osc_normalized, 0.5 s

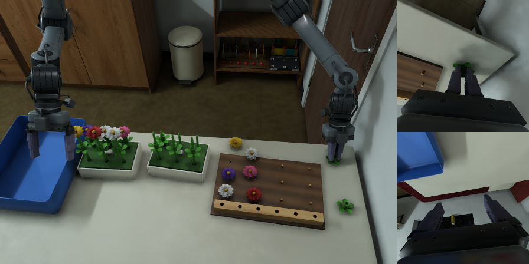R 450 -219 1041, 57 0 -82, 0 100 0, 94. L 192 634 789, 33 7 -94, -21 98 0, 15. Base. Camera 964 294 1787, -64 -12 -76, -12 99 -5

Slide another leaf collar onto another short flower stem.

[0.000, 0.000, 0.000, 0.000, 0.000, 0.000, -1.00, 0.009, -0.022, 0.111, 0.000, -0.001, -0.007, 0.79, 0.000, 0.000, 0.000]
